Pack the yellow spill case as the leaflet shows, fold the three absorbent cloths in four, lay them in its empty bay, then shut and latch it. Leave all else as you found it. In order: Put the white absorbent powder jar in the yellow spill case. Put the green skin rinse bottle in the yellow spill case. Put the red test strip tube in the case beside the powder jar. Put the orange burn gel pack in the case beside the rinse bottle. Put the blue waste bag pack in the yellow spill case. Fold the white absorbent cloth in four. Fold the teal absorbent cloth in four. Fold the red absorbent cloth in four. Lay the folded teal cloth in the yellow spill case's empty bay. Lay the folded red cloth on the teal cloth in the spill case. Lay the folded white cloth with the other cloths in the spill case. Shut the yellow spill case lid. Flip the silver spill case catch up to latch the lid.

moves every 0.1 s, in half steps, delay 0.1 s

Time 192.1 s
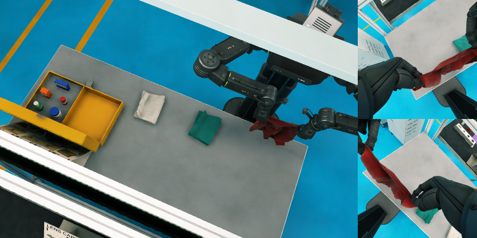C568 R634879408526584548480553417000t515538602i520546605m503542603r492536547l482535543e558817438 L673879391502583556534447578000t512464605i523459605m505458607r491464547l482465543e756831373

hold
hold
hold
hold
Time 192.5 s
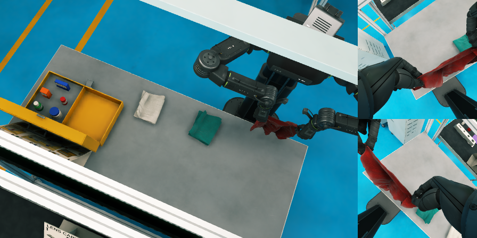C568 R634879408526584548480553417000t515538602i519546605m503542603r492536547l482535543e558817438 L673879391502583556534447578000t512464605i523459605m505458607r491464547l482465543e755831373

hold
hold
hold
hold
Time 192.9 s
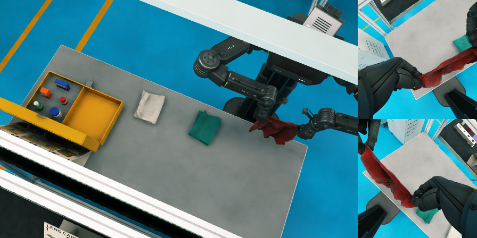C568 R634879408526584548480553417000t515538602i519546605m503542603r492536547l482535543e558817438 L673879391502583556534447578000t512464605i523459605m505458607r491464547l482465543e755831373

hold
hold
hold
hold
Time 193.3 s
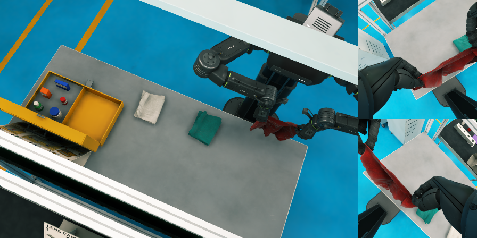C568 R634879408526584548480553417000t515538602i519546605m503542603r492536547l482535543e558817438 L673879391502583556534447578000t512464605i523459605m505458607r491464547l482465543e755831373

hold
hold
hold
hold
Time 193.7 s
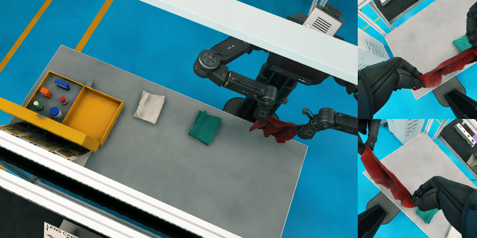C568 R634879408526584548480553417000t515538602i519546605m503542603r492536547l482535543e558817438 L673879391502583556534447578000t512464605i523459605m505458607r491464547l482465543e755831373

hold
hold
hold
hold
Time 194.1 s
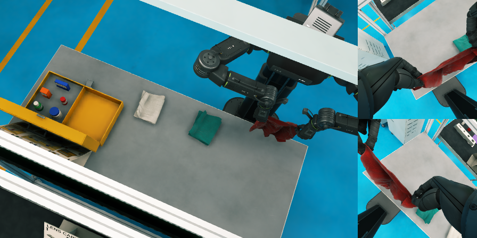C568 R634879408526584548480553417000t515538602i519546605m503542603r492536547l482535543e558817438 L673879391502583556534447578000t512464605i523459605m505458607r491464547l482465543e755831373

hold
hold
hold
hold
